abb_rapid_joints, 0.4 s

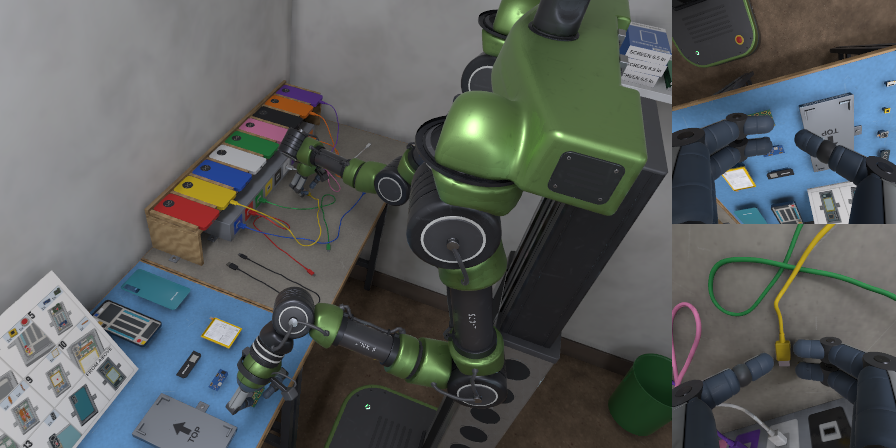R joints 14 19 69 -42 -92 -78, 548 -421 18, 5 -7 -100, 41 91 -4, 18, tips 0 -18 130, 12 17 131, -12 17 130. L joints 12 -26 133 -33 -81 -123, 328 331 122, 8 1 -100, 34 94 3, 18, tips 0 18 129, 12 -17 131, -12 -17 131. Torso joints 749. Base. Camera 76 764 1063, 21 -70 -68, -92 -37 9
T_ROB_R: MoveAbsJ [13.9,19.2,68.7,-42.5,-92.3,-78.2], vmax, fine, tool0;
T_ROB_R: g_MoveTo 18.0;
T_ROB_R: Set_thumb [0.0,-18.1,129.6];
T_ROB_R: Set_index [11.5,16.9,130.6];
T_ROB_R: Set_middle [-11.5,17.2,130.4];
T_ROB_L: MoveAbsJ [11.7,-25.9,133.1,-33.1,-80.7,-122.8], vmax, fine, tool0;
T_ROB_L: g_MoveTo 18.5;
T_ROB_L: Set_thumb [0.0,18.2,129.2];
T_ROB_L: Set_index [11.5,-17.3,130.7];
T_ROB_L: Set_middle [-11.5,-17.5,130.9];
Set_torso [749.0];
Set_base [0.0,0.0,0.0];

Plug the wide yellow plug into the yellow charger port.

T_ROB_R: MoveAbsJ [14.1,19.7,67.9,-42.2,-92.8,-77.1], vmax, fine, tool0;
T_ROB_R: g_MoveTo 18.4;
T_ROB_R: Set_thumb [0.0,-18.3,129.7];
T_ROB_R: Set_index [11.5,17.2,131.2];
T_ROB_R: Set_middle [-11.5,17.4,131.2];
T_ROB_L: g_MoveTo 18.3;
T_ROB_L: Set_thumb [0.0,18.3,129.1];
T_ROB_L: Set_index [11.5,-16.6,130.8];
T_ROB_L: Set_middle [-11.5,-17.6,130.8];
Set_base [0.0,0.1,0.0];
